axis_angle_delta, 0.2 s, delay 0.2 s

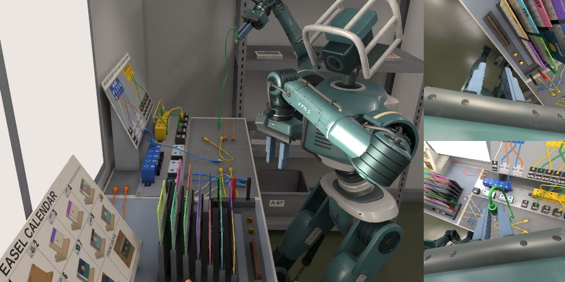R 176 -537 507, 72 15 -68, 21 -98 1, 14. L 331 165 322, 0 1 -100, 34 -94 -1, 32. Base. Camera 785 1030 807, -28 -87 -41, -95 30 2

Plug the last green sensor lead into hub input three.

right position: 0.0 0.0 0.0; gripper: 0.7
base: 0.0 0.0 0.0
